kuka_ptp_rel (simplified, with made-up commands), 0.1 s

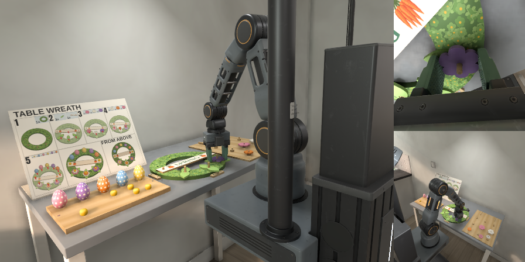R joints 7 11 133 0 37 16, 382 -39 24, 0 0 -100, -40 -92 0, 52. Torso joints 454. Base. Camera -385 625 347, 78 -58 -21, -61 -79 -6

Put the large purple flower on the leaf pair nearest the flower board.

PTP_REL {A1 0.06, A2 0.00, A3 -0.01, A4 0.03, A5 0.01, A6 -0.08}
GRIP(62.1)
